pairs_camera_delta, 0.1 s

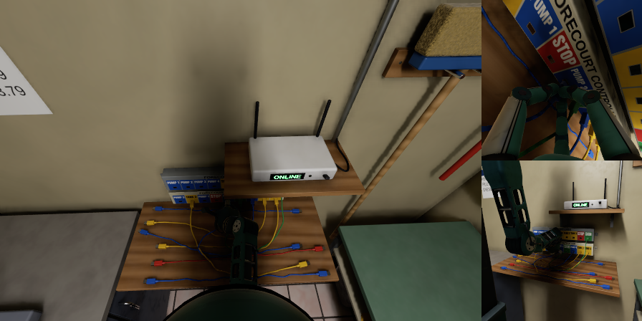R -53 190 873, -3 -26 97, 86 -50 -11, 6, tips 0 -14 151, 3 1 150, -14 8 151. Base. Camera 1732, 0 -68 -73

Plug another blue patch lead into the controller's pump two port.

position x=+0 y=-5 z=+3 rotation rx=-0.2 ry=+0.1 rz=+0.0 grip=-6 thumb thumb_x=-1 thumb_y=+16 thumb_z=-9 index index_x=-3 index_y=-4 index_z=-3 middle middle_x=+15 middle_y=-16 middle_z=-11 | base forward=+0 left=+0 turn_left=+0.0
